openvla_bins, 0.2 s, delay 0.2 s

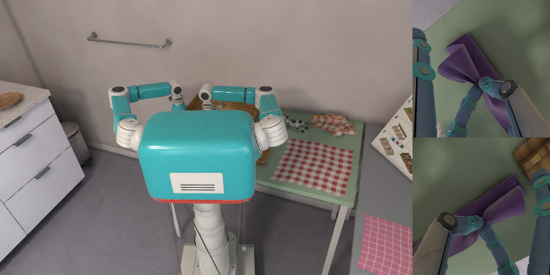R 23 -55 1679, 10 78 62, -31 62 -72, 0, tips 0 -7 120, 75 0 122, 0 4 118, -76 0 122. L -137 -89 1739, 9 78 62, 21 -63 75, 0, tips 0 6 124, 81 0 120, 0 -6 123, -75 0 122. Base. Camera 1095, -9 -78 -62

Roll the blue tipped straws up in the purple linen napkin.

133 129 139 128 128 128 0 128 128 128 128 128 128 128 128 128 128 128 128 133 128 139 128 128 128 0 128 128 128 128 128 128 128 128 128 128 128 128 128 128 128
